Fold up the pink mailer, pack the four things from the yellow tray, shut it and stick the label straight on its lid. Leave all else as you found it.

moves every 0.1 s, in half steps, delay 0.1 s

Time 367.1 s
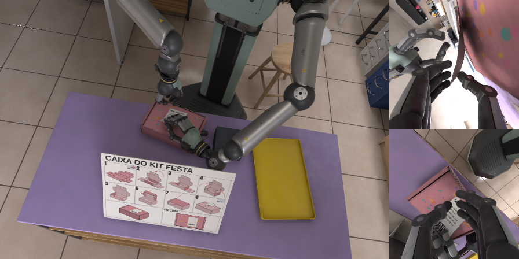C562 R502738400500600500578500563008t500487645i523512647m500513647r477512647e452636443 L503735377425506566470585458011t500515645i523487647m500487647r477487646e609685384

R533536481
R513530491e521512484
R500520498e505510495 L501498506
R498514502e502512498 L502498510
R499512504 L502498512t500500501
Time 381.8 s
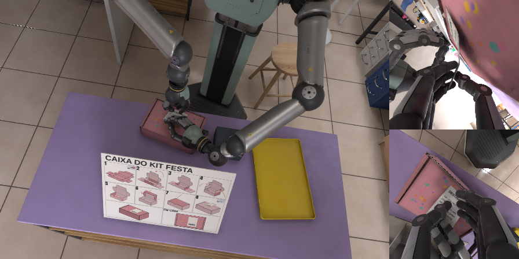C562 R506741397500600500589500546009t500486645i523512647m500512646r477512646e456639440 L503738379424519563472577443000t500506644i523498646m500493647r477498645e614680382

R502500502500500500500
R500500502
R498500502498500500500 L500500502
R496510501494494501500
R496520499491490504500
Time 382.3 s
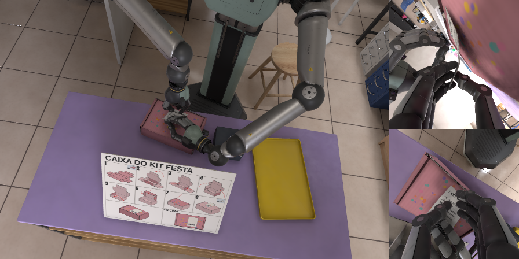C562 R507741396500600500589500546009t500486645i523512647m500512646r477512646e456639440 L503738379424519563471577443000t500506644i523498646m500493647r477498645e614680382

R496522499493492503500
R500518500 Li500502499m500511495
R500516502
R500514502 L501498504
R500512502
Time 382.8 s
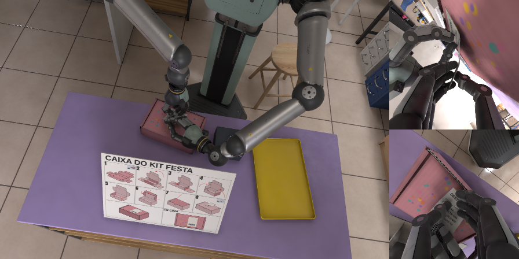C562 R506747396498600496586504551009t500486645i523512647m500512646r477512646e455642440 L503738379424519563471577443000t500506644i523498646m500493647r477498645e614680382

R500514502
R500520502 L500500502
R500524502 Lt500494498m500509497
R500526502m500500501 L500500502t500498499i500501500m500503499
L498498502t500501500i500499500m500499500
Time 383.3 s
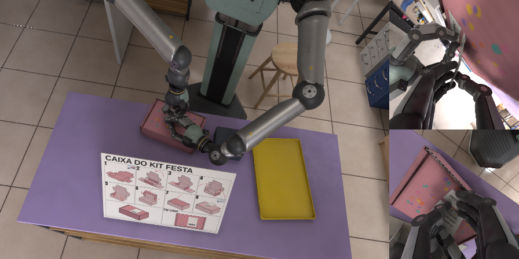C562 R506747396497600495586505551008t500486645i523512646m500512646r477512646e456642439 L504738379424519563471577442000t500506644i523498646m500492647r477498645e614680382

L498496502r500499500
Rt500501501i500501501m500501501r500501501 L498494500t500501500i500498500m500499500r500498500
Lt500502500i500498500
Rm500501502 L498494498t500504500i500496500m500497499r500496500
Lt500509500i500491500m500494499r500492501
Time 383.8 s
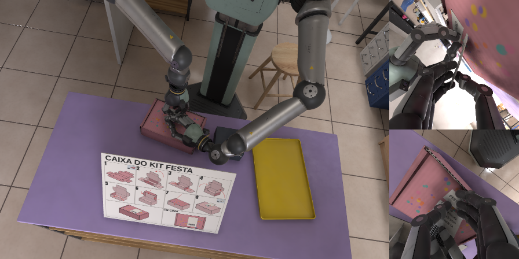C562 R506747396497600495586505550008t500486645i523512646m500512646r477512646e456643439 L504737380424519563472577443000t500508644i523497646m500491647r477497644e614679382

Ri500501502 Lt500511501i500490501r500491502
Rr500501501 Lt500510501r500493502
Rt500501501 Lt500508501m500499500r500495501
R498526502
Rr500502501
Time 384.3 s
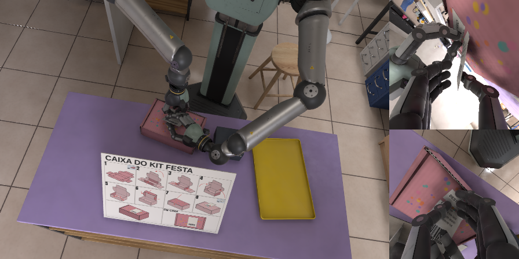C562 R506747396497600495586505550008t500486645i523511647m500511646r477511646e456642439 L504737379424519563471577442015t500518645i523487646m500485646r477487646e614679382

Ri500502501m500502501
Rt500501500 Lt500501500
Lt500500501
Rt500501500i500502501r500502501 L497500496t500499501
Rm500502502 L497500494t500499501
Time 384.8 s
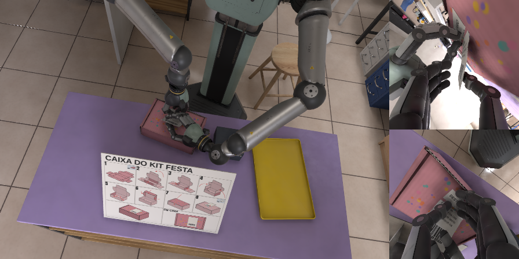C562 R506747396498600495586505550008t500486645i523512647m500512646r477512646e456642439 L504736379424519563472577442017t500520645i523486647m500485646r477486646e614679382

L494500491t500498500
L493498487
L493496485500500500500t500498500
L493494485t500498500
Rm500503502 Lt500497499
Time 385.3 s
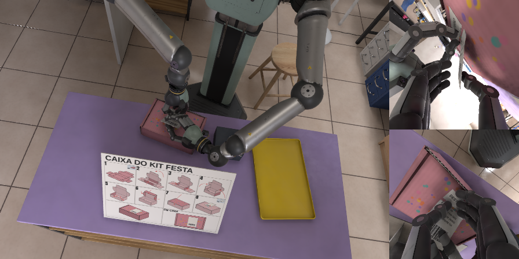C562 R506747396498600495586504550008t500486645i523512646m500511646r477511646e456643439 L503737378425519563472577443016t500519646i523486647m500485646r477486646e611680382

Rr500503501 L496494489t500497499
Ri500503501 Lt500497499
Lt500497499
L497494493496498501500t500497499
Ri500503502m500504502 L496494489492498500500
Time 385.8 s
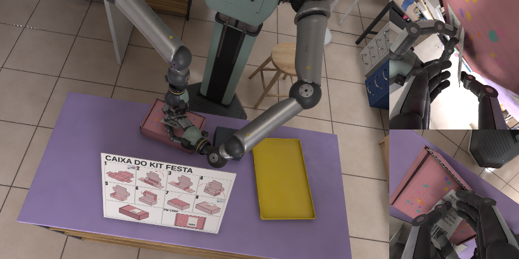C562 R506747396498600495586504550007t500487645i523512646m500511646r477512646e456643439 L502737377425519563472577443014t500517645i523486647m500485646r477486646e611679382

L495494487489500498500
L495492485487500498500t500498499
L495490483487500498500
L495490483487498498500
Rt500500501i500503502 L495490485490498500500
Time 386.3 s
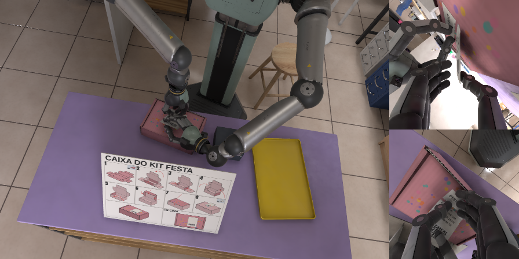C562 R506747395498600495586504550007t500487645i523512646m500511646r477512646e456643439 L502737376426526562473573437013t500516645i523486647m500485646r477486646e610676381

L497492486t500499499
hold
Rm500505502 Lt500501500
Rt500499501
Rm500505503
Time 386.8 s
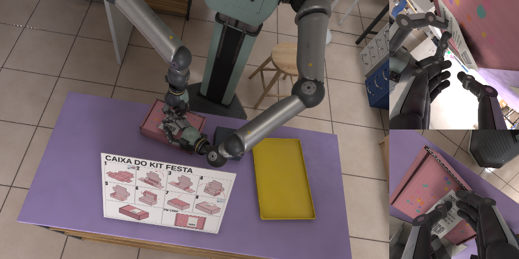C562 R506747395498600495586504550006t500487645i523512646m500511646r477512646e456642439 L501736374425528560473570434012t500515644i523486647m500485646r477486646e610674380

hold
hold
Rt500498501i500504502m500506503 L500502500
hold
hold
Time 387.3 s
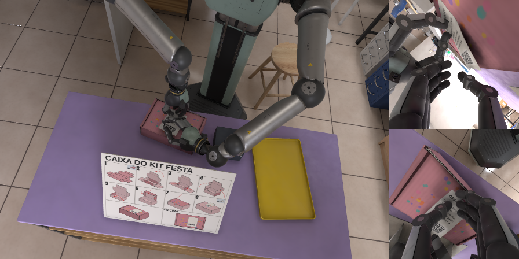C562 R506747395498600495586504550006t500487645i523512646m500511646r477512646e456642439 L501736374425528560474570434013t500516644i523486647m500485646r477486646e610674380

hold
Rm500507503 L532478486507488495500t500504500i500496500m500496500r500496500
R499524506 L566458471517474491500t500507500i500492500m500493500r500493500e599476497
R499516504i500504503 L589456466522464490500t500510500i500490500m500490500r500490500
R499504504t500497502 L597464475526462489500t500512500i500488500m500489500r500489500
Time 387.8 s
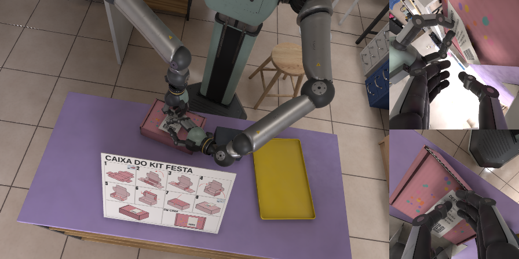C562 R506747395498600495586504551007t500487645i523512646m500511646r477512647e456642439 L508732370421528554482575436019t500519645i523483647m500482646r477483646e621671379

R499494504500496500500m500507503e502492500 L597468483526462487500t500512500i500488500m500488500r500488500
R498484502498488500500t500498501r500501501e504484499 L595468487526462487500t500513500i500488500m500488500r500488500
R502476498500466500500t500501499i500502500m500503501r500499500e506478499 L596468491526462489500t500511500i500490500m500489500r500489500
R501480496502460500500i500498498m500497498r500498499e509482496 L575476496521472492500t500508500i500493500m500493500
R499490496502476500500i500497498m500495498 L535488499
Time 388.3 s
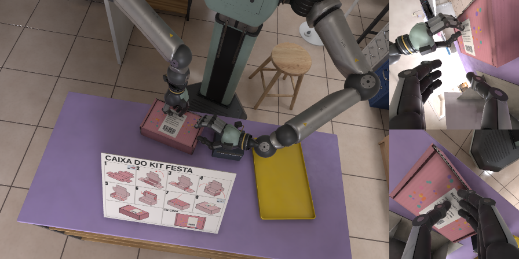C562 R506744394498600496577504564014t500485646i523515649m500517649r477514648e456638439 L536723364408528527515589458054t500536645i523465647m500464646r477465646e661667392

R498498498 L502498502502498500500
Ri500499499m500497499 L494504501
hold
hold
R505494503500492500500 L515494503502496500500
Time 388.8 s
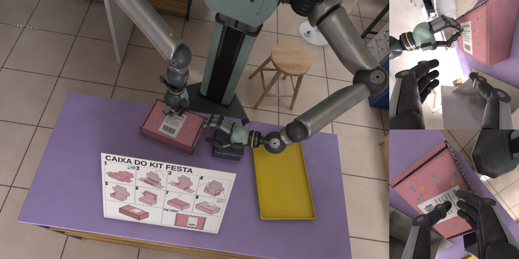C562 R506743394499600497572503569009t500486645i523512647m500512647r477512647e457638439 L538722363408528526517590460059t500539645i523462647m500462646r477462646e661666392

R504492499500482500500 L531490502506490497500
R500490488500464502500 L560488505509486494500
R497490476502448502500 L587488509511482494500
R494496469504450499500 L600488509513480493500
R494506469504460499500 L604488508515480493500
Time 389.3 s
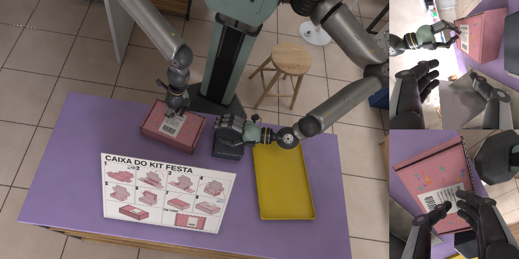C562 R506741390499600498548502588008t500486645i523512646m500512647r477512647e460635437 L553720364406531516525592470060t500539645i523462647m500462646r477462646e676661404

R493516477502476500500 L600488509515480493500
R494526489 L594488510513482495500
R496524499 L559492509507490497500
R498520502
R498516502
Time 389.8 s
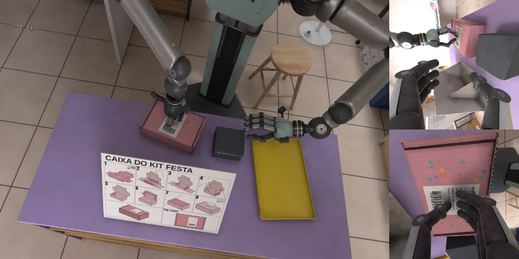C562 R505746386500600500535500594008t500486645i523512646m500512647r477512647e463638435 L575717365406534506533593483060t500539645i523462647m500462646r477462646e688655417

R498514502
R499514504
hold
Rt500498501
hold
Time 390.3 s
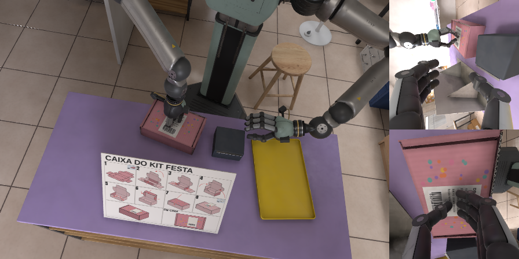C562 R505747385500600499535501594007t500488644i523512646m500512646r477512646e463638435 L575718365406534506533593483060t500539645i523462647m500462646r477462646e687656416

R499506504 L498498500
R499496504t500497501
R498486500t500497502
R495478493
R487478474t500500501
R481486457t500501499e526494487
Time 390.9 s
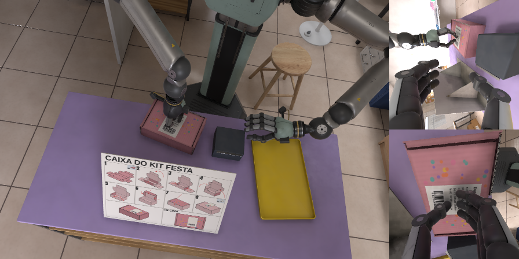C562 R504745384500600500535500594009t500485646i523512646m500512647r477512646e463637435 L575718365406534506533593483060t500539645i523462647m500462646r477462646e687656416

R485500464
R495514483
R499520496
R498518502
R497514505
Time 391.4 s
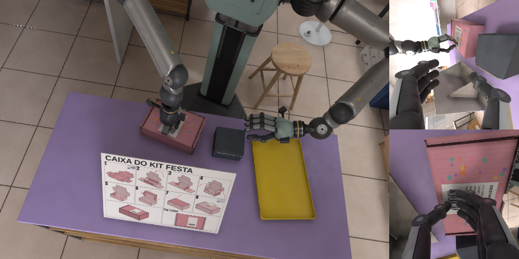C562 R502746377500600500535500594008t500486645i523512646m500512647r477512646e467638433 L575718365406534506533593483060t500539645i523462647m500462646r477462646e687655416

R499514504
R499514504
R499514504502500500500t500500501
hold
hold
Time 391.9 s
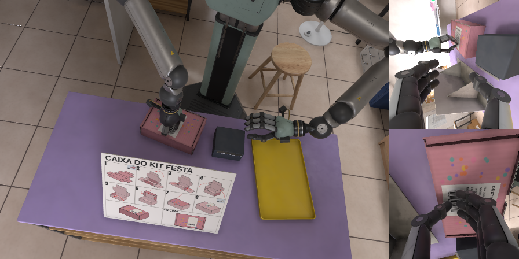C562 R502747376500600499535501594008t500487644i523512646m500512646r477512646e467639433 L575717365406534506533593483060t500539645i523462647m500462646r477462646e687655416

R499506506
R497498507t500499502
R497490505496500501500t500499502
R494484501489500504500
R495482493481500506500t500499500
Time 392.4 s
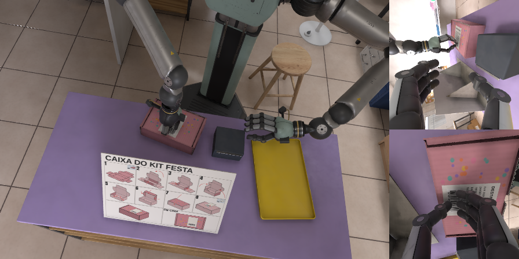C562 R501746376499600497535503594008t500486646i523512646m500512647r477512646e466637434 L575718365406534506533593483060t500539645i523462647m500462646r477462646e687656416

R493486485477500507500t500500499
R493502487483500505500
R497516493493500503500
R500520498
R498514500498500500500
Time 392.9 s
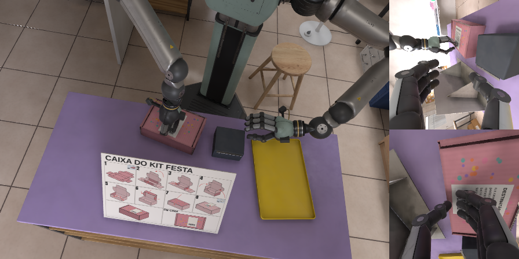C562 R500746373494599484535517592008t500486645i523512646m500512647r477512646e464638435 L575718365406534506533593483060t500539645i523462647m500462646r477462646e687655416

hold
hold
R496500503i500501501m500502501
R496492503r500501501
R498480502i500501501
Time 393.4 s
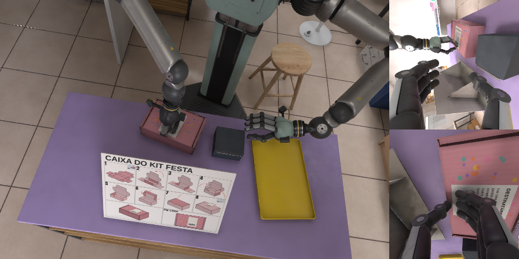C562 R500746373494598484535518592007t500486645i523511646m500511646r477511646e464638435 L575718365406534506533593483060t500539645i523462647m500462646r477462646e687656416

R499472504
R499478504
R501492504
hold
hold
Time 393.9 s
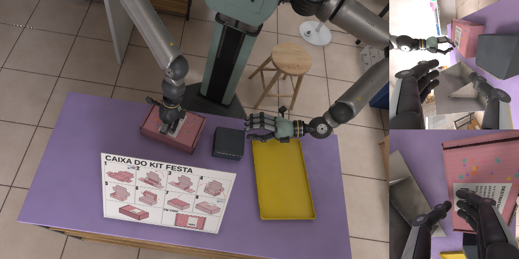C562 R500742373494598483535518592009t500486645i523512647m500512647r477512647e463635436 L575717365406534506533593483060t500539645i523462647m500462646r477462646e688655417

hold
hold
R499498504 L499496504
R497498505 L499496504
hold
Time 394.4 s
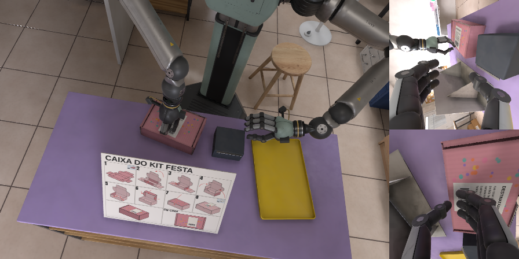C562 R500742373494598484535517592009t500486645i523512647m500512647r477512647e463635436 L575717365406534506533593483060t500539645i523462647m500462646r477462646e688655417

L499498504
hold
hold
R491460514t500497500i500503500m500503500r500503500e490470512 L498498502
R479424529t500493500i500506500m500506500r500506500
R463414542t500490500i500509500m500509500r500509500
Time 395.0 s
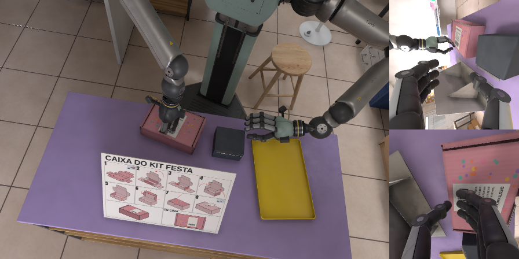C562 R498737374494598483535518592011t500485645i523514647m500514647r477514647e460629439 L575717365406534506533593483060t500539645i523462647m500462646r477462646e688655417

R450430555t500489500i500511500m500511500r500511500
R436450559499500496500t500488500i500512500m500512500r500512500
R429470563498498492500t500488500i500512500m500512500r500512500
R422484568498498488500t500487500i500512500m500512500r500512500e420494591
R420488569497498486500t500489500i500510500m500510500r500510500
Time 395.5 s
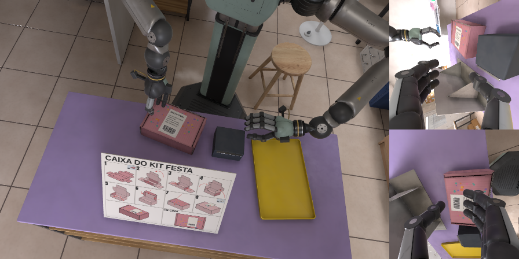C562 R485723388497598482535518592039t500471645i523528647m500528647r477528647e445623454 L575717365406534506533593483060t500539645i523462647m500462646r477462646e688655417

R420488569497498486500
R422490568499498486500
R420490569499498486500
R420492569497498486500
R420492569497498486500e467524610
